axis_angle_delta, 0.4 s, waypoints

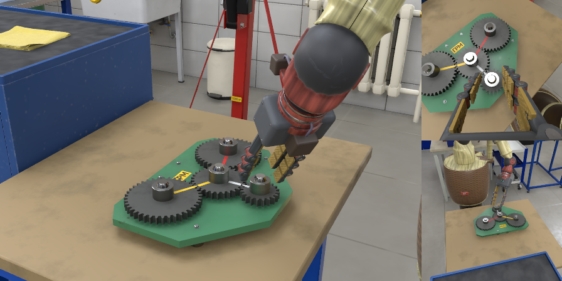R 379 252 90, 52 -28 -81, -48 -88 0, 45. Camera -48 838 480, 61 -66 -43, -73 -68 0

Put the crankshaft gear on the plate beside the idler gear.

position: -1.6 0.7 8.2; rotation: 0.22 0.74 -0.63 0.6; gripper: 9.3
